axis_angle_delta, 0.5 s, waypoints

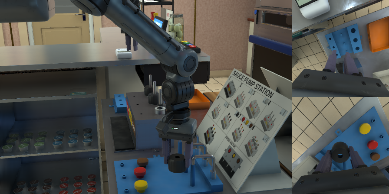R 436 -448 94, 1 0 -100, -87 50 -1, 51. L 416 384 275, 0 0 -100, 86 -51 0, 26. Base. Camera 217 -1286 561, 15 94 -31, 99 -16 -2

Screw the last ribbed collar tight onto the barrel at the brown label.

right position: 0.0 6.1 6.0; rotation: -0.01 0.02 1.00 24.8; gripper: 4.6
left position: 0.0 0.0 0.0; rotation: -0.99 0.10 -0.05 0.4
base: 0.0 0.0 0.0
